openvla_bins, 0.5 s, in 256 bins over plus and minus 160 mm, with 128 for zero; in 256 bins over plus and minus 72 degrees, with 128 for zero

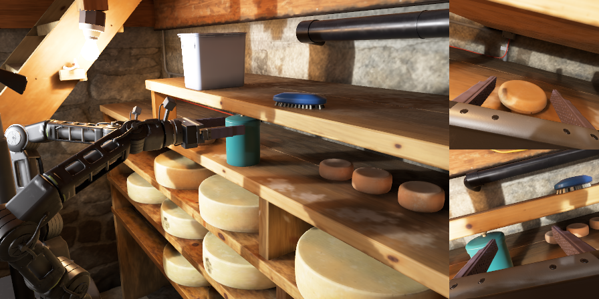R 15 -64 1084, 91 -13 40, 42 24 -88, 110. L -153 -71 1474, 81 -10 58, 58 21 -79, 110. Camera 1751, -3 -96 -27

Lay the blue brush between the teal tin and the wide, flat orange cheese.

149 89 48 128 152 136 255 101 132 112 128 126 127 255
